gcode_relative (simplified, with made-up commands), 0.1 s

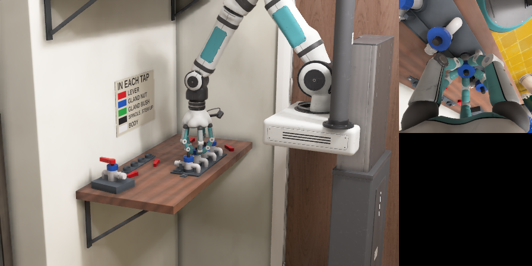R 481 40 64, 0 0 -100, -8 100 0, 31, tips 0 -21 146, 21 -8 146, 15 20 146, -14 20 146, -21 -6 146. Base. Camera -485 1873 666, 45 -86 -25, -89 -46 0

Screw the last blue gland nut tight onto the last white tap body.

G91 G1 X-0.3 Y0.1 Z-0.2 A0.0 B0.0 C-11.3 S16.0
M100 (little) 0.3 -1.3 0.1
